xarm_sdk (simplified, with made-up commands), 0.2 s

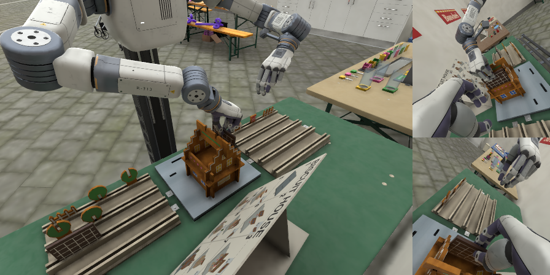R 491 7 197, -3 0 -100, 9 100 0, 2, tips 14 36 124, 24 52 126, 6 54 125, -10 43 56, -22 41 51. L 478 199 274, 6 -21 -98, -25 94 -22, 31, tips 15 -24 124, 24 -71 125, 6 -70 126, -10 -40 66, -21 -39 59. Base. Camera 914 -356 618, -64 44 -63, 59 81 -4
right.set_servo_cartesian([491.1, 7.1, 196.6, 179.9, -1.7, 174.7])
right.set_gripper_position(16)
right.move_thumb(14.3, 36.5, 124.2)
right.move_index(23.5, 52.3, 125.9)
right.move_middle(6.4, 54.3, 124.8)
right.move_ring(-9.9, 42.6, 56.2)
right.move_little(-21.9, 41.3, 51.3)
left.set_servo_cartesian([477.9, 199.0, 274.2, -167.2, 0.0, -164.9])
left.set_gripper_position(276)
left.move_thumb(14.6, -24.0, 124.2)
left.move_index(23.8, -70.5, 124.8)
left.move_middle(6.3, -70.0, 125.6)
left.move_ring(-9.9, -40.2, 66.0)
left.move_little(-21.0, -39.4, 59.3)
base.move(0.0, 0.0, 0.0)

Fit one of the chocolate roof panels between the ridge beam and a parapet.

right.set_servo_cartesian([490.5, 7.3, 181.2, 179.9, -1.6, 174.6])
right.set_gripper_position(0)
right.move_thumb(18.1, 53.5, 118.2)
right.move_index(21.7, 42.1, 121.8)
right.move_middle(5.2, 46.5, 120.9)
right.move_ring(-10.0, 42.9, 56.1)
right.move_little(-21.3, 40.9, 51.6)
left.set_servo_cartesian([477.8, 199.2, 273.7, -167.2, 0.0, -164.9])
left.set_gripper_position(279)
left.move_thumb(14.6, -24.2, 124.2)
left.move_index(23.8, -70.6, 124.8)
left.move_middle(6.2, -70.0, 125.6)
left.move_little(-21.5, -39.4, 58.7)
